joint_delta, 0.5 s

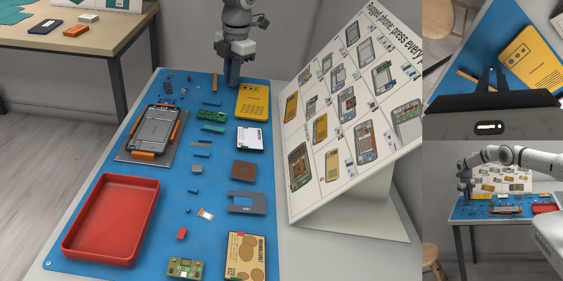R joints -31 78 35 0 67 4, 703 393 25, 0 -1 -100, 46 -89 0, 15. Torso joints 545. Camera 502 -311 407, 17 75 -64, 98 -18 5

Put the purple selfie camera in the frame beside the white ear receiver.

R498513490500497479500
